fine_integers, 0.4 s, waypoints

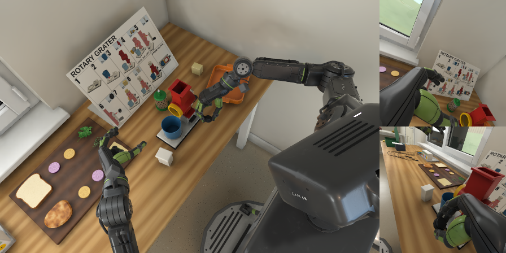R 415 -222 119, -18 42 -89, 75 64 15, 20, tips 15 29 124, 24 64 125, 5 62 125, -10 43 56, -22 42 51. L 510 50 299, 15 -91 -38, -99 -17 0, 81, tips 16 2 125, 24 -95 126, 6 -95 125, -10 -40 66, -21 -39 60. Base. Camera 132 189 1003, 32 -34 -88, -80 -59 -6
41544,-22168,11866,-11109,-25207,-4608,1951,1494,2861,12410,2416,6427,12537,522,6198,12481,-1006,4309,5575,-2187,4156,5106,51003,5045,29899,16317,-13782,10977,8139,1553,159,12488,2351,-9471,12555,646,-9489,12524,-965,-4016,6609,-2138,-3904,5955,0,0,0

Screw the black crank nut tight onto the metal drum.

43313,-28431,13786,-12172,-20333,-7781,511,1840,5507,11408,2168,4914,12018,528,5120,12023,-999,4272,5571,-2146,4144,5127,51575,-4775,20887,13889,-13874,11293,8133,1557,156,12491,2348,-9474,12552,649,-9472,12524,-965,-4016,6612,-2124,-3906,5893,4,1,-1
